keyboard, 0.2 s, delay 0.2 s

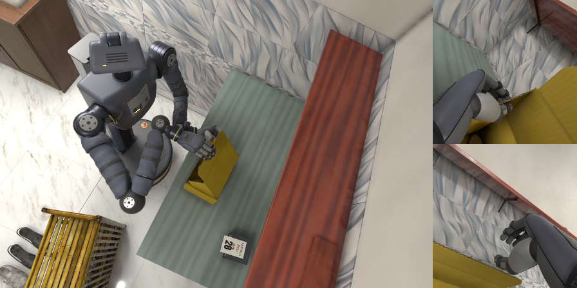R 159 1016 354, 68 68 -28, 58 -73 -36, 30, tips 15 24 124, 21 69 126, 4 69 125, -13 70 122, -27 72 109. L 256 1194 473, 77 0 -63, -63 0 -77, 0, tips 15 -40 124, 21 -53 125, 4 -54 125, -13 -53 121, -28 -55 109. Base. Camera 2190, 17 92 35, 98 -18 0

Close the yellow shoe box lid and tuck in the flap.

R> a1 f1 w1 x1
